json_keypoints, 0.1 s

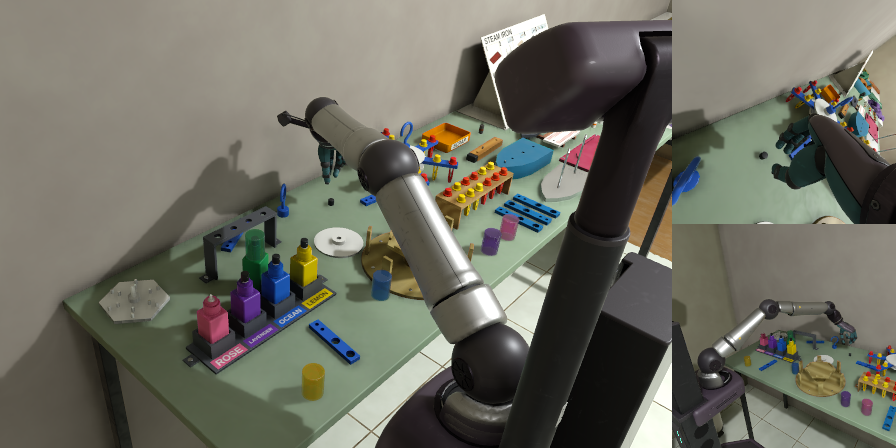R 715 -365 98, -1 0 -100, 40 -92 -1, 22, tips 15 28 125, 24 65 126, 6 65 125, -10 40 66, -21 39 60. Base. Camera -188 667 880, 53 -63 -56, -74 -67 5
{"arm": {"points": [716.6, -365.4, 218.0, 706.8, -345.7, 98.1, 723.6, -384.4, 97.8], "thumb": [14.6, 28.2, 124.8], "index": [24.0, 65.2, 125.7], "middle": [6.1, 65.4, 125.3], "ring": [-9.7, 40.0, 65.8], "little": [-21.1, 39.4, 59.8]}, "base": [0.0, 0.0, 0.000]}

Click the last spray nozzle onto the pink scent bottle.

{"arm": {"points": [724.1, -384.1, 169.8, 715.0, -364.3, 49.9, 732.4, -402.7, 49.7], "thumb": [14.7, 28.3, 124.8], "index": [24.0, 65.5, 125.8], "middle": [6.1, 65.3, 125.3], "ring": [-9.7, 40.2, 65.2], "little": [-20.8, 39.4, 59.8]}}
